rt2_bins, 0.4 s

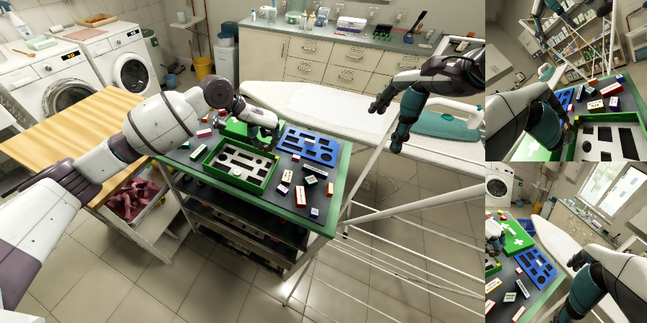R 606 -282 276, 0 0 -100, 100 0 0, 119, tips 21 -14 152, 30 130 154, 6 130 155. L 674 -4 100, 4 -17 -98, -22 96 -18, 6, tips 21 -39 153, 24 -76 155, 9 -54 83. Camera 194 11 575, 64 9 -77, 14 -99 0

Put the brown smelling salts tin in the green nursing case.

0 128 128 128 128 128 128 0 128 128 128 128 128 128 128 128 128 116 143 105 113 123 123 255 128 128 128 128 128 128 128 127 126
